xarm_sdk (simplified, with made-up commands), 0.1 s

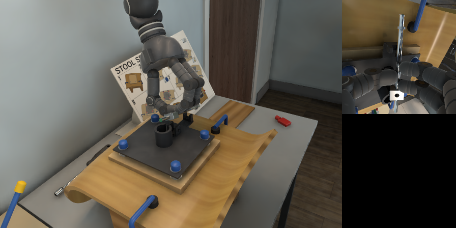R 437 -647 266, -13 57 -81, -65 57 50, 0, tips 0 -13 159, 15 9 161, -15 9 160. Base. Camera 601 -107 625, -21 -81 -54, -95 29 -7
arm.set_servo_cartesian([436.7, -646.7, 265.9, 148.3, 17.5, -141.4])
arm.set_gripper_position(1)
arm.move_thumb(0.0, -13.4, 159.1)
arm.move_index(15.2, 9.3, 160.5)
arm.move_middle(-15.2, 9.3, 160.5)
base.move(0.0, 0.0, 0.0)

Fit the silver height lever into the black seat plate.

arm.set_servo_cartesian([436.9, -646.3, 263.7, 147.7, 17.5, -141.4])
arm.set_gripper_position(0)
arm.move_thumb(0.0, -4.4, 153.0)
arm.move_index(15.2, 2.5, 157.2)
arm.move_middle(-15.2, 1.4, 155.6)
